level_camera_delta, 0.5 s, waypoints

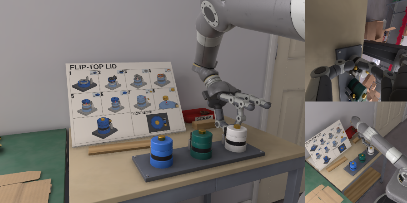R 275 240 660, 26 69 -67, 25 -72 -65, 7, tips 0 -16 158, 30 120 161, 0 14 160, -30 120 161. Base. Camera 303, 0 22 97, 100 0 0

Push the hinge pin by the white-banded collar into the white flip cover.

R501495503502499501501t500500500i500504497m500500501r500504497 B500500500
